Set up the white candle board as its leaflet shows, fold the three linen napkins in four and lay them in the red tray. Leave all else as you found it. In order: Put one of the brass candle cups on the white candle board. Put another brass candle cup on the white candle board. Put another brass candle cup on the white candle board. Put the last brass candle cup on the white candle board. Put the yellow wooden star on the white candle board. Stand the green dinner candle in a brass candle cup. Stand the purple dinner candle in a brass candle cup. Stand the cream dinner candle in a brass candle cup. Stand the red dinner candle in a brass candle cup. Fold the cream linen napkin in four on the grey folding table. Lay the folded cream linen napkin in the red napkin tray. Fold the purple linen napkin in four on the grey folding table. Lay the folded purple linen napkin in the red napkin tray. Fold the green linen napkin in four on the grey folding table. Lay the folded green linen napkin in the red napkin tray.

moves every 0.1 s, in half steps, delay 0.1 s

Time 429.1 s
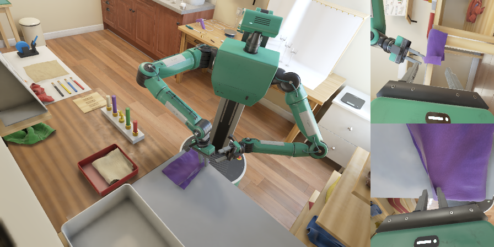C542 R555727426522596485433526569024e475647493 L577734449413500452500600501071e714712461

R502498502500500500476
hold
hold
hold
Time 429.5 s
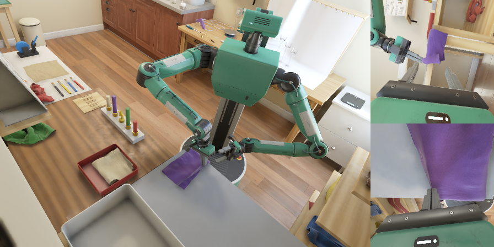C542 R555727426522597485433526569002e475647492 L577734449413500452500600501071e714711461

hold
hold
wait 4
R498494502504500504500
R498490504507500509500
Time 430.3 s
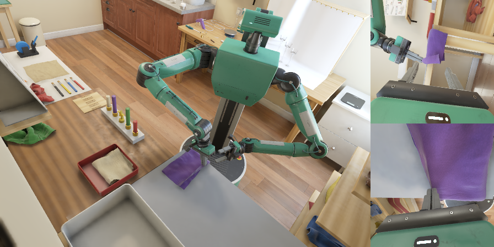C542 R555727426521597486433525570002e475647492 L577734449413500452500600501071e714711461

R498486504513500513500
R496482506517500517500
R494480506519500519500
R493478508521500520500e538470469
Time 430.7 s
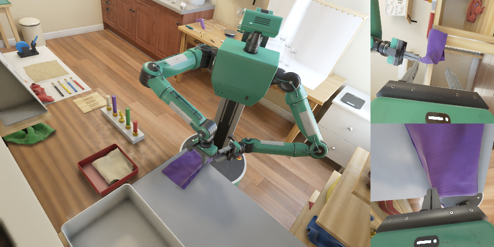C542 R555724427511599496431510571002e480644488 L577734449413500452500600501071e714711461

R493478510521500520500
R491478509521500520500
R487480511520500522500
R485480513520500522500
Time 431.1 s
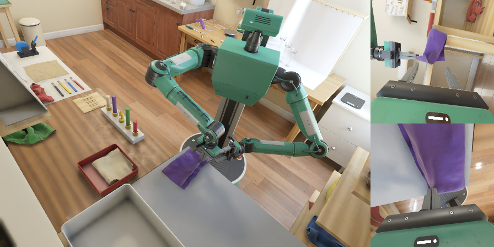C542 R552718428494599514431486571002e489637481 L577734449413500452500600501071e714711461

R483478515521500520500
R483478515521500520500
R485482515517500517500
R489486513515500515500
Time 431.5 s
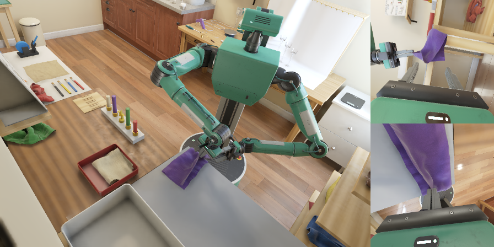C542 R549715431481594527434468568002e494635478 L577734449413500452500600501071e714711461

R491488509511500511500
R494492506507500509500
hold
R498496504
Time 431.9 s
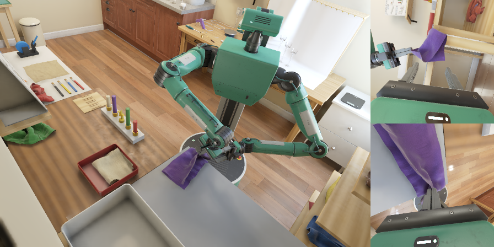C542 R548713432474590534437458565002e498634476 L578734449413500452500600501071e714711461

hold
hold
R500500502
hold
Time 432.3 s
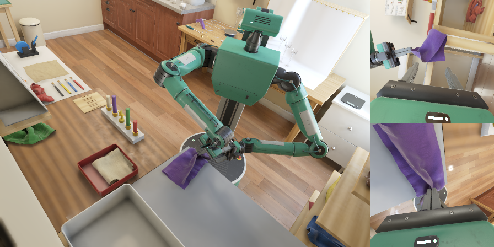C542 R548712432474590534437458565002e498633476 L577734449413500452500600501071e714711461

hold
hold
R504500498504500504500
R508504495507500509500
R513508491513500513500
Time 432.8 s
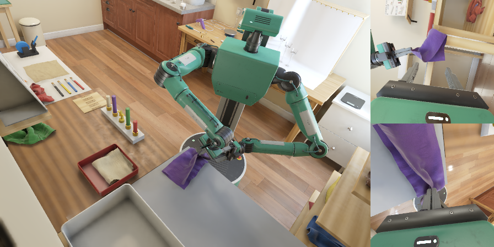C542 R548713432473589536438455565002e502634474 L577734449413500452500600500071e714711461

R515512487517500515500
R517514485519498517500
R519512483517498519500e578524472
R517508487515500517500e574522475
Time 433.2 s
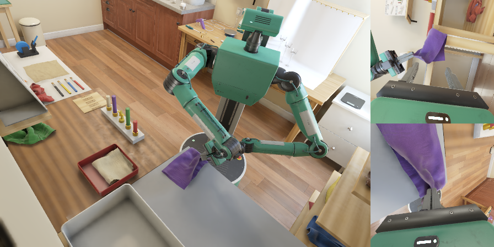C542 R551715429464581545443442558002e512638469 L578734449413500451500600501071e714711461

R515506489513500513500
R509504493509500511500
R506504496508500507500
hold
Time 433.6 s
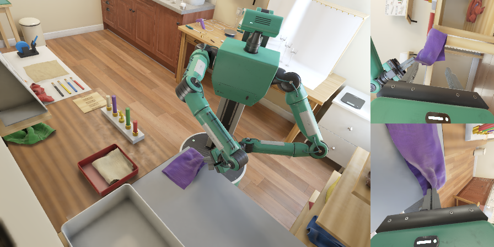C542 R555717426456572553450431552002e525643465 L578734449413500452499600501071e714711461

hold
hold
hold
R498502504500496502500
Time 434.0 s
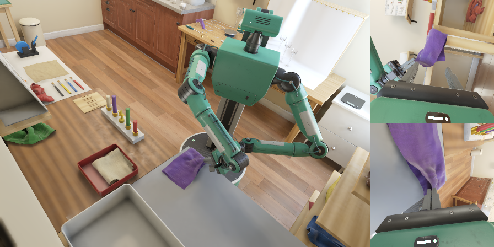C542 R555718425455571555451429551002e527644465 L578734449413500452500600501071e714711461

R498508504500494502500
R498514506500492500500
R495518508500488500500
R495522510500488500500
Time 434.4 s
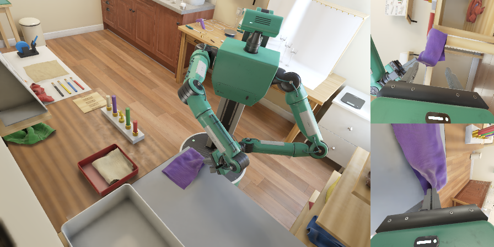C542 R555720426452570552448429548002e527645465 L578734449413500452499600501071e714711461

R495522510500488500500
R495520508500488500500
R498516506498490500500
R499510508500492498500
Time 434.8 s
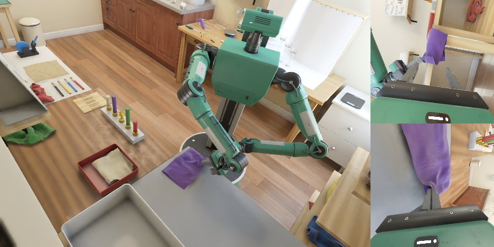C542 R554725427447570547444429543002e527646465 L578734449413500452500600501071e714711461

R498506506
R498502502500498500500
R498500502
hold
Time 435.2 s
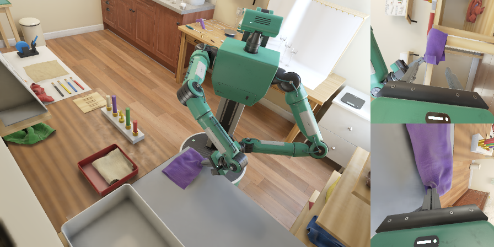C542 R554727428446570546443429541002e527647465 L578734449413500452500600501071e714711461

hold
hold
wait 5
R500496502 L500498502492500497497
R500494502500502500500 L500496500486500493500
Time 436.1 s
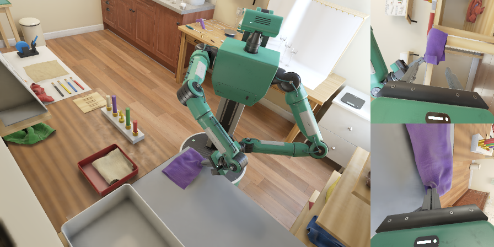C542 R554727428446571546443429541002e527647465 L578734449413500452500600501071e714711461

R500494502 L500494500481498489500
R500492500500504500500 L500494500477498484495e495492488
R500490500 L500494502473498482500
R500490500500504500500 L502494502471500482496
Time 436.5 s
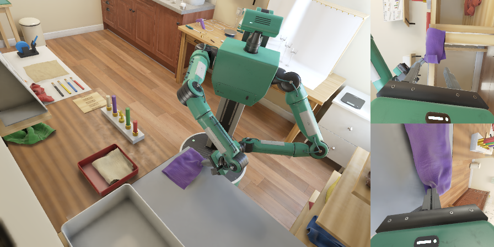C542 R554726427447571547444429542002e527647465 L578734448413500451508599487063e714710460

R500492500500504500500 L502492500471500484500
R500492500500504500500 L502492500471498484497
R500492502500504500500 L500494500471498482500
R500490502500504500500 L500494500471498482497
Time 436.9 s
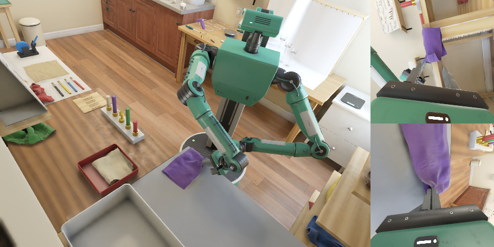C542 R555724427448571548445429544002e527646465 L578732448414501450521592466056e714709458

R500490500500504500500e508494499 L502492500471498482500e495490486
R500490500500504500500 L502492500471498482497
R500490500 L500494502471498482500
R500490500500504500500 L500494502471498482497
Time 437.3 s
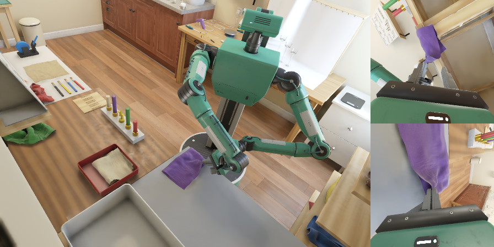C542 R555722426450571550446429546002e527645465 L579731448414502448533578447050e713707456

R500492500 L502492500471500482500
R500492502500504500500 L502492500471500484497
R502490502500504500500 L500492500471498484500
R500490500500504500500 L500494500471498482497
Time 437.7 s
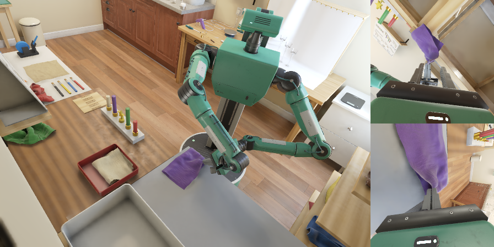C542 R555721426451571551448429547002e527645465 L579730448415501447543559432044e713706454

R500490500500504500500 L502494500471498482500e495490488
R500490500500504500500 L502492500471498482496
R500490500500504500500 L500492500471498482500
R500490500500504500500 L500492502471500482500
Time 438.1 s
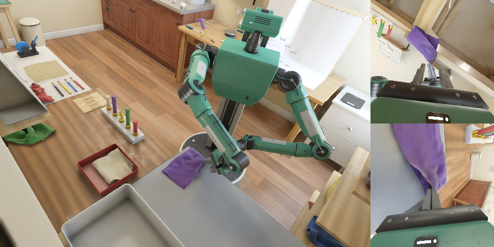C542 R555719426453571553449429549002e528644465 L580729447416501445551536422037e712704452

R500492502 L500494502475500484500
R500494502500502500500 L502494500479498488497
R500494502 L500494502485498491500
R500496502500502500500 L500496502490500493500
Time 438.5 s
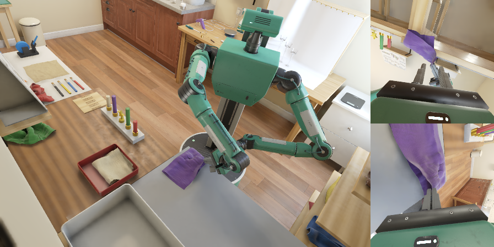C542 R556718425454571554450429550002e528644465 L580728447417500444555514418034e711704451

hold
L500498502498500500500
hold
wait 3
L498498504
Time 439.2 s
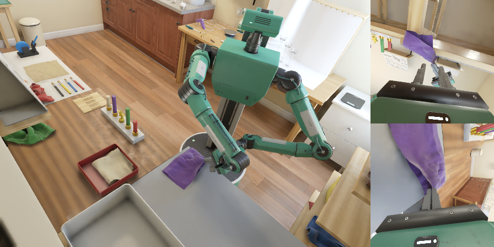C542 R556717425455571555450429550002e528644465 L580728447417500444555509417034e711703451

hold
L498498502
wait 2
L494500498
L488500493500500500497
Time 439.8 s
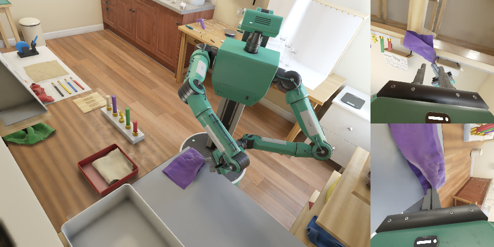C542 R556717425455571555450429550002e528644465 L580728447417500444555509417034e711704451

L481500489
L475500484500500500497e477500484
L473500482
L475500482
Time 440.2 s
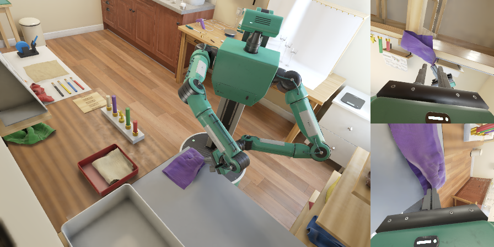C542 R556717425455571555450429550002e528644465 L576728444417500444555509417028e708704449

L477502484
L481500489
L485500491
L490500495500500500497
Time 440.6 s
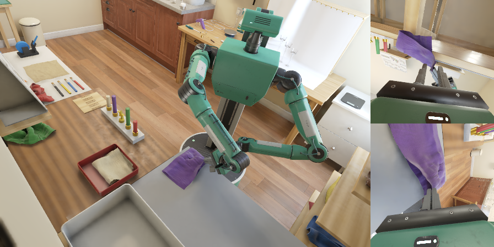C542 R556717425455571555450429550002e528644465 L571728440417500444555509417028e703705447

L494498500
hold
hold
hold
hold
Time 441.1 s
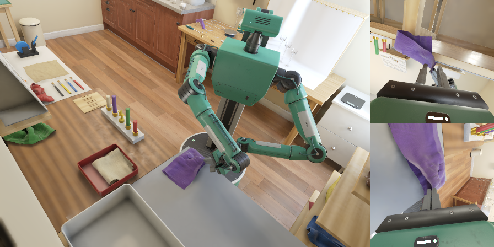C542 R556717425455571555450429550002e528644465 L570729439417500444555509417025e702705447

hold
L500498502500500500475
hold
hold
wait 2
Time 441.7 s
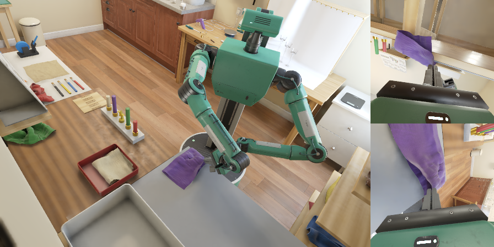C542 R556717425455571555450429550002e528644465 L570729439417500444555510417002e702705447

hold
R500498502498500500512
hold
hold
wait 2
